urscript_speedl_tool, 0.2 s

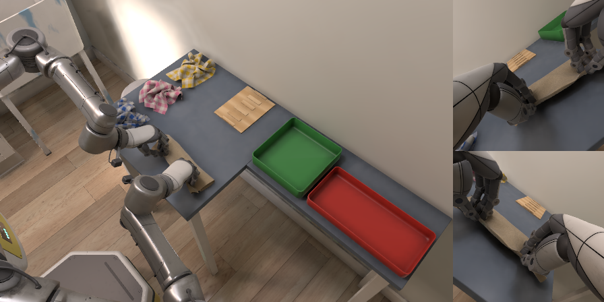R -195 935 534, 6 98 21, 59 -21 78, 0, tips 18 48 132, 25 60 135, 6 57 134, -11 55 131. L -282 936 637, 22 98 5, -80 21 -56, 0, tips 18 -48 132, 24 -61 135, 6 -58 133, -11 -57 131. Base. Camera 968, -6 83 56, 100 7 0

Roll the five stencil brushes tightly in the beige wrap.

speedl(in_tool([-0.001, 0.000, 0.002, 0.00, 0.00, 0.00]), a=5) # right
rq_move(254) # right
set_thumb([0.000, 0.000, 0.000]) # right
set_index([0.000, 0.000, 0.000]) # right
set_middle([0.000, 0.000, 0.000]) # right
set_ring([0.000, 0.000, 0.000]) # right
speedl(in_tool([0.000, 0.000, 0.000, 0.00, 0.00, 0.00]), a=5) # left
rq_move(254) # left
set_thumb([0.000, 0.000, 0.000]) # left
set_index([0.000, 0.000, 0.000]) # left
set_middle([0.000, 0.000, 0.000]) # left
set_ring([0.000, 0.000, 0.000]) # left
set_base([0.000, 0.000, 0.00])
